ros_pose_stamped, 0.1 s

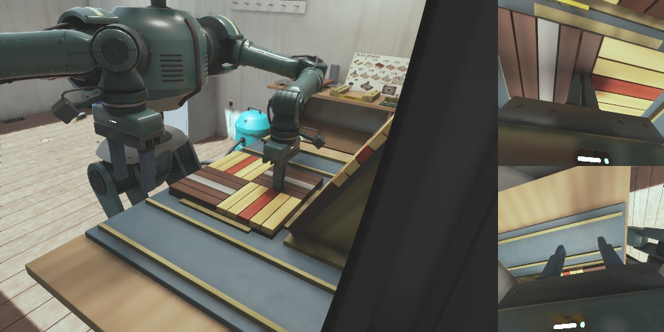R 301 -333 174, 1 1 -100, -100 1 -1, 60. L 412 12 52, 0 0 -100, 0 -100 0, 5. Base. Camera 706 -634 436, -46 77 -43, 84 54 6
right_pose: {position: {x: 0.3008, y: -0.3330, z: 0.1745}, orientation: {x: -0.705, y: 0.709, z: 0.001, w: 0.006}}
right_gripper: {position: 0.0597}
left_pose: {position: {x: 0.4118, y: 0.0116, z: 0.0519}, orientation: {x: -1.000, y: 0.000, z: -0.002, w: 0.001}}
left_gripper: {position: 0.0050}
base: {forward: 0.0000, left: 0.0000, turn_left: 0.000}

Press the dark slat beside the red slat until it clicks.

right_pose: {position: {x: 0.3033, y: -0.3333, z: 0.1735}, orientation: {x: -0.705, y: 0.709, z: 0.003, w: 0.005}}
left_pose: {position: {x: 0.4115, y: 0.0125, z: 0.0434}, orientation: {x: -1.000, y: 0.000, z: 0.001, w: 0.003}}
left_gripper: {position: 0.0078}
base: {forward: 0.0002, left: -0.0002, turn_left: -0.001}
